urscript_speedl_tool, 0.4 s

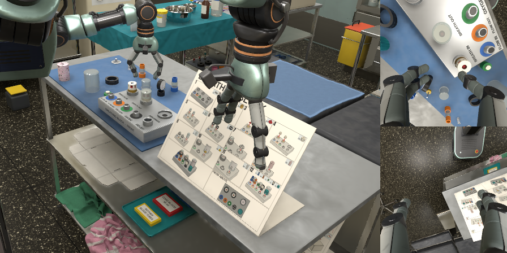R 110 372 604, 0 100 0, -34 0 94, 126, tips 0 -75 146, 12 74 147, -12 74 147. L -130 603 1387, 0 100 0, -100 0 -2, 55, tips 0 37 145, 12 -36 146, -12 -36 147. Base. Camera 736, 3 51 86, 100 -6 0

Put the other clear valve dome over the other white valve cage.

speedl(in_tool([0.000, 0.001, 0.000, 0.00, 0.00, 0.00]), a=5) # right
rq_move(0) # right
set_thumb([0.000, 0.000, 0.000]) # right
set_index([0.000, 0.000, 0.000]) # right
set_middle([0.000, 0.000, 0.000]) # right
speedl(in_tool([-0.229, 0.017, 0.042, 0.00, 0.00, 0.00]), a=5) # left
rq_move(143) # left
set_thumb([0.000, 0.000, 0.000]) # left
set_index([0.000, 0.000, 0.000]) # left
set_middle([0.000, 0.000, 0.000]) # left
set_base([0.000, 0.000, 0.000])
